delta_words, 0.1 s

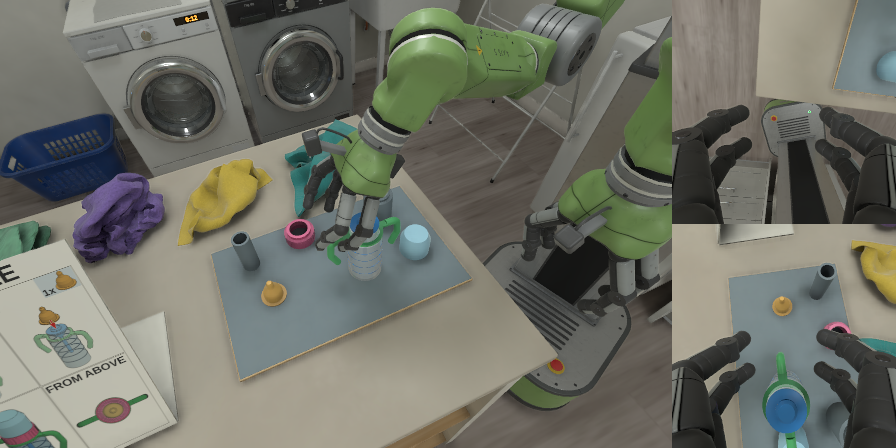R -43 401 335, -50 86 -14, -27 -1 96, 63, tips 18 -39 147, 18 39 147, -18 39 146, -18 -39 147. L 259 397 236, -1 100 1, -48 -1 88, 67, tips 18 42 147, 18 -41 147, -18 -41 147, -18 42 147. Base. Camera 563, -6 77 64, 100 7 0

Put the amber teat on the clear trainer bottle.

R left 42 down 24 near 13 cw 5 tipleft 1 open 1t500500500i500500500m500500500r500500500 L left 1 open 1t500500500i500500500m500500500r500500500 B500500500
